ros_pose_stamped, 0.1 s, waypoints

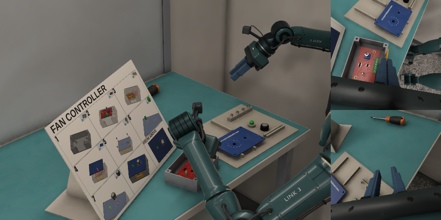R 523 -317 970, 63 31 -71, 44 -90 -1, 24. L 447 111 933, -5 -64 -77, -100 7 0, 1. Base. Camera -11 1272 1783, 39 -78 -49, -90 -44 -2
right_pose: {position: {x: 0.5234, y: -0.3167, z: 0.9705}, orientation: {x: -0.901, y: -0.205, z: -0.373, w: 0.088}}
right_gripper: {position: 0.0237}
left_pose: {position: {x: 0.4469, y: 0.1108, z: 0.9328}, orientation: {x: 0.643, y: -0.686, z: 0.231, w: 0.249}}
left_gripper: {position: 0.0008}
base: {forward: 0.0000, left: 0.0000, turn_left: 0.000}

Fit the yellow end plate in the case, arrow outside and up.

right_pose: {position: {x: 0.5227, y: -0.3159, z: 0.9711}, orientation: {x: -0.902, y: -0.202, z: -0.371, w: 0.091}}
left_pose: {position: {x: 0.4449, y: 0.1104, z: 0.9278}, orientation: {x: 0.651, y: -0.689, z: 0.217, w: 0.232}}
left_gripper: {position: 0.0002}
base: {forward: 0.0003, left: -0.0001, turn_left: 0.000}
